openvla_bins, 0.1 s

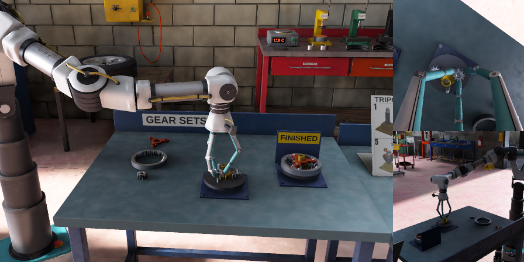R 71 127 1198, 1 92 39, -100 -2 8, 26, tips 0 -19 199, 17 10 199, -17 10 199. Base. Camera 660, -1 -92 -39

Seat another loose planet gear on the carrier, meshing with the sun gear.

128 130 129 128 128 128 17 128 128 128 128 128 128 128 128 128 128 128 128
